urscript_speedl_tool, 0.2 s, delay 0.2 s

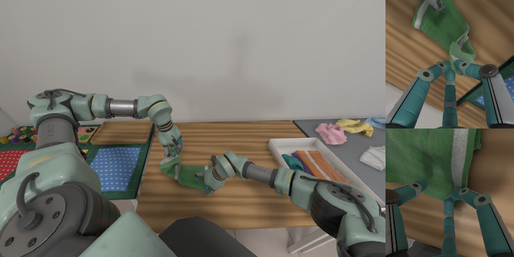R 61 643 354, -28 94 16, 84 33 -44, 31, tips 0 -49 146, 10 4 146, -10 4 146. L -76 487 434, 18 98 7, -43 14 -89, 2, tips 0 17 147, 4 -1 148, -6 -2 149. Base. Head 37 39. Camera 1441, 0 63 77, 100 0 0

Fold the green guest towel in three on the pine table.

speedl(in_tool([0.003, 0.040, -0.013, -0.04, -0.02, 0.00]), a=5) # right
rq_move(198) # right
set_thumb([0.000, 0.000, 0.000]) # right
set_index([0.000, 0.000, 0.000]) # right
set_middle([0.000, 0.000, 0.000]) # right
speedl(in_tool([0.016, 0.004, 0.039, 0.00, 0.01, 0.00]), a=5) # left
rq_move(221) # left
set_thumb([0.000, 0.000, 0.000]) # left
set_index([0.000, 0.000, 0.000]) # left
set_middle([0.000, 0.000, 0.000]) # left
set_base([0.000, 0.000, 0.00])
set_head([0.00, 0.00])
